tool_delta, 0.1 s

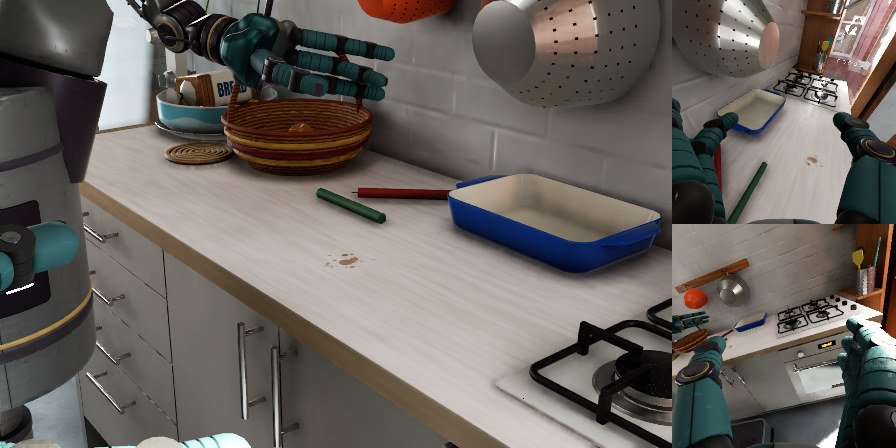R -137 247 423, 80 7 59, 55 31 -78, 202, tips 0 -119 232, 37 116 235, 0 116 235, -37 116 235. L 14 251 1328, 84 19 -51, -50 -11 -86, 169, tips 0 103 233, 37 -164 207, 0 -95 235, -37 -164 207. Camera 501, 0 35 94, 100 0 0

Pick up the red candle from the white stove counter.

R500500500500500500500 L485485509504490499484t500493499i500500500m500511500r500500500
